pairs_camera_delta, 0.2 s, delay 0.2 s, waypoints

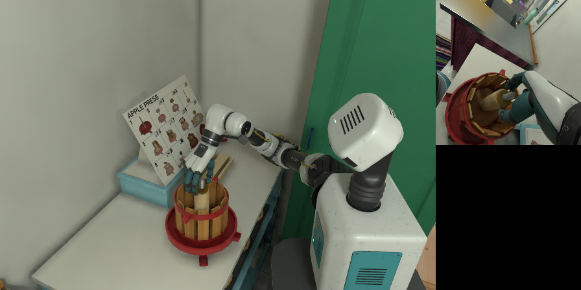R -53 127 1025, -3 83 56, -63 41 -65, 52, tips 15 13 124, 24 80 125, 7 81 125, -10 40 66, -21 39 59. Base. Camera 1727, 3 -84 -55

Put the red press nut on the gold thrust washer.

position x=+10 y=-15 z=-19 rotation rx=+0.0 ry=-0.4 rz=+0.0 grip=-1 thumb thumb_x=+0 thumb_y=+0 thumb_z=+0 index index_x=+0 index_y=+1 index_z=+0 middle middle_x=+0 middle_y=+0 middle_z=+0 ring ring_x=+0 ring_y=+0 ring_z=+0 little little_x=+1 little_y=-1 little_z=+0 | base forward=+0 left=+0 turn_left=+0.0
